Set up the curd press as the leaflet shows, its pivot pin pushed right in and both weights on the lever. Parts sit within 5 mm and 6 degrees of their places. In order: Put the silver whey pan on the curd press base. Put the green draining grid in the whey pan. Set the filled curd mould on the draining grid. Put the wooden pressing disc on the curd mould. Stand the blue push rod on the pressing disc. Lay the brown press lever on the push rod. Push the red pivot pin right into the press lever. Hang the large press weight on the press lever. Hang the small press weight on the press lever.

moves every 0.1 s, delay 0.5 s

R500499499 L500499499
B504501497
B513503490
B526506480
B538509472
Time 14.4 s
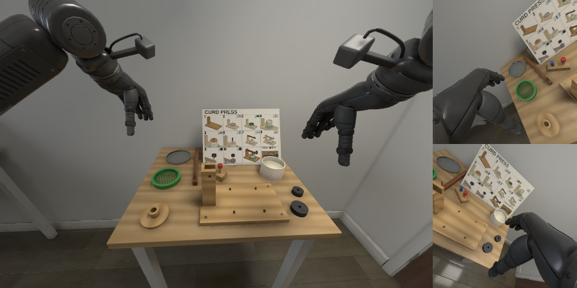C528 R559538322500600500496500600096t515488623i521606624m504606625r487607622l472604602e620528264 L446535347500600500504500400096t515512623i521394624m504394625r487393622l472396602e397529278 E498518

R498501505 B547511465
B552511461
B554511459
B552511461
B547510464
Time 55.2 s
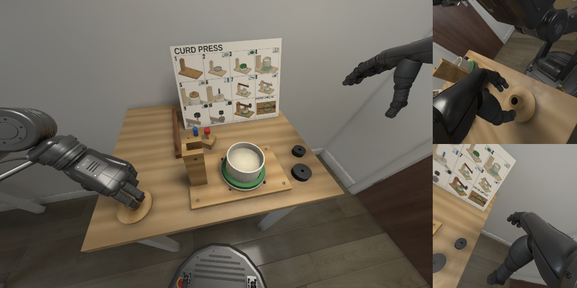C550 R591551331499600500493500600096t515478618i521615619m504615620r487616617l472613596e632537248 L441591282500600500405500531050t515486625i523421625m506421625r490460566l479461560e363551241 E504540

hold
R499500500
hold
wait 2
L500502499
L501505500
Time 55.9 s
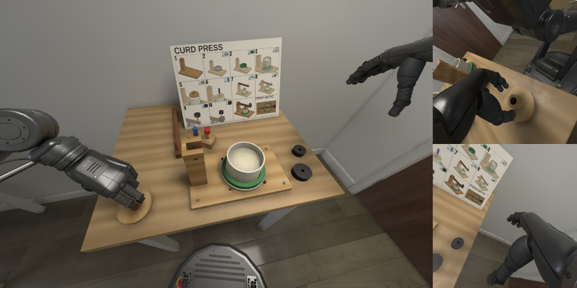C551 R592550331500600500493500600096t515478618i521615619m504615620r487616617l472613596e632536248 L441591282500600500405500532050t515486625i523421625m506421625r490460566l479461560e363551241 E504540

L501511500
L500516499t500496500i500503500m500502500
L500517499t500493500i500505500m500504500
L500515499m500504500
L500510499t500495500i500505500m500504500
L499505499t500496500i500505500m501504500
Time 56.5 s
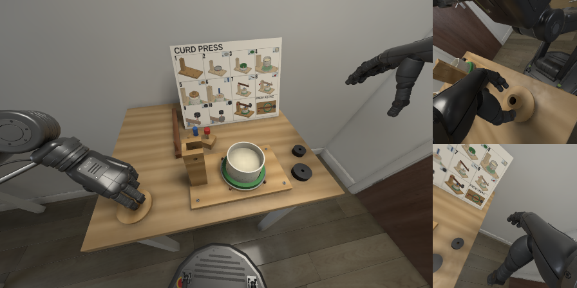C550 R592551331500600500493500600096t515478618i521615619m504615620r487616617l472613596e632536248 L441593282500600500405500531050t515486625i523421625m506421625r490460566l479461560e363552241 E504540

Lt500496500i500505500m501504500
L500500500t500496500i500505500m500504500
Lt500495500i500505500m500504500
Lt500495500i500505500m500504500
Lt500500499i500499500m500504501
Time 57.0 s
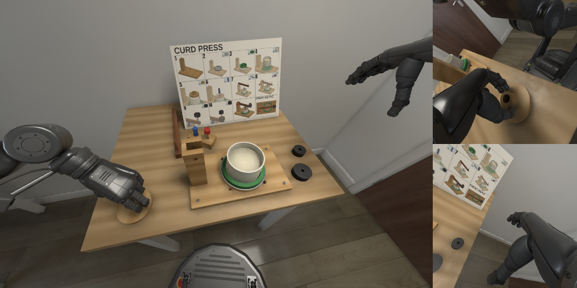C551 R592551331500600500493500600096t515478618i521615619m504615620r487616617l472613596e632536248 L441600282500600500405500532038t515479625i523427625m506426625r490460566l479461560e363552241 E504540

Lm500504500
Lt501493498i500504499m500501499r500500499l500500499
Lt501486497i500508498m500503498r500500497l500500498
Li500507499l501500497
Lt501487498i499507499m500504499r500500497
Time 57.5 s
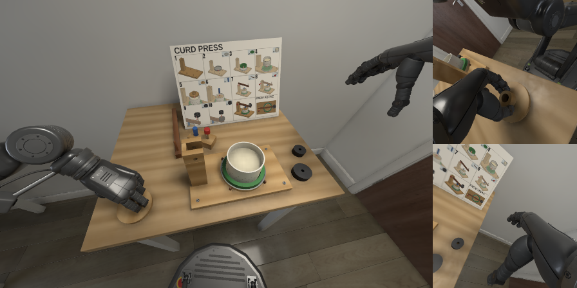C551 R592551331500600500493500600096t515478618i521615619m504615620r487616617l472613596e632536248 L441601282500600500405500531029t515475625i524432626m507431625r490460566l479461560e363552241 E504540

Lt501487497m500505498r500500497l501499497
Lt501486497i498508498r500500497
Lr500500497l501500498
Lt502486497r500500497l500500498
hold
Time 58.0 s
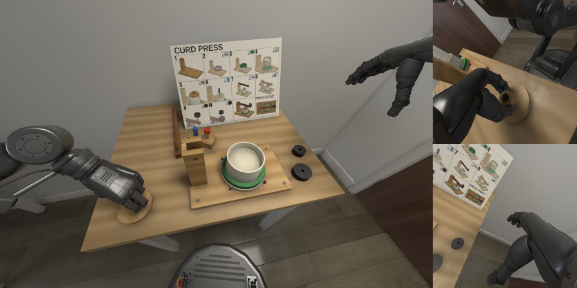C551 R592551331500600500493500600096t515478618i521615619m504615620r487616617l472613596e632536248 L441601282500600500405500531027t515474624i524432625m507432625r490460564l479461558e363552241 E504540

L500498500r500499497l500500498
L500495500
L503487501501499500500l500499498
L507477502
L514467504500498500500r500499499
L520459506499497500500t502485496i499509498m499506498l500499499e505491526
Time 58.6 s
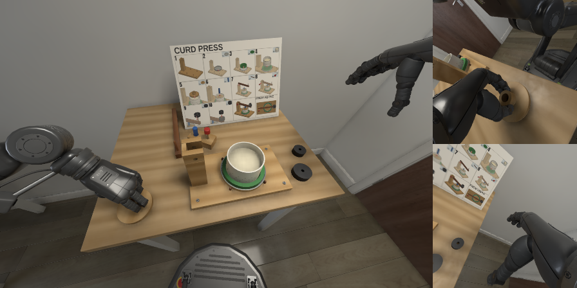C551 R592551331500600500493500600096t515478618i521615619m504615620r487616617l472613596e632536248 L441601282500600500405500531026t514473624i524432626m507432625r490460559l479460554e363552241 E504540

L524455507500496500500t503483495i499510497m499507497r500499499
L526452508500496500500t503482495i499511497r500499499
L527452508500496500500m500507498r499498499
L527452508500496499500
L527452508500495499500e519476533
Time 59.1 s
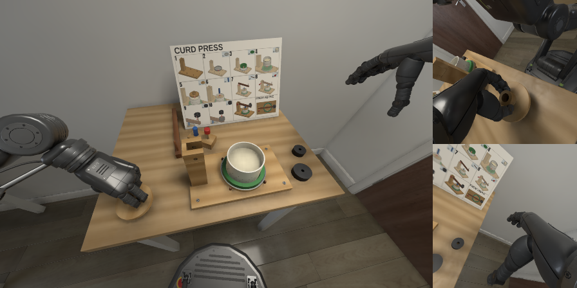C550 R592551332500600500493500600096t515478618i521615619m504615620r487616617l472613596e632536248 L445590284500600500404500529026t515473625i524432626m507432625r490459557l478459551e365551248 E504540

L528455508500495500500
L533461509500495500500
L538469511500494499500
L543479513500493499500
L547489515500493500500e533479529
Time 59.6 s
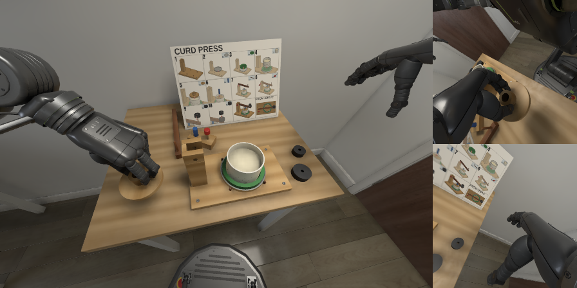C550 R592551332500600500493500600096t515478618i521615619m504615620r487616617l472613596e632537248 L459566289500600500402500522025t515473624i525432626m506433625r490457556l478459551e372542266 E504540

L551497516500492500500e537478527
L551501516501492499500
L549506515501492499500
L545514514501493499500
L540524513500494499500
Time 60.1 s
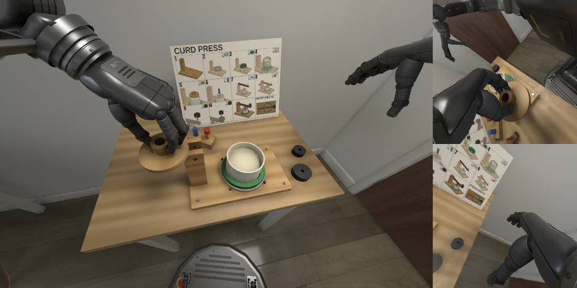C550 R592551332500600500493500600096t515478618i521615619m504615620r487616617l472613596e632537248 L478549295500600500401500511025t515473624i525432626m506433625r489457556l478459551e388529283 E504540

L534534511500494499500e525503515
L528539509501495499500
L523538507501496499500
L517532505
L510521504501498499500
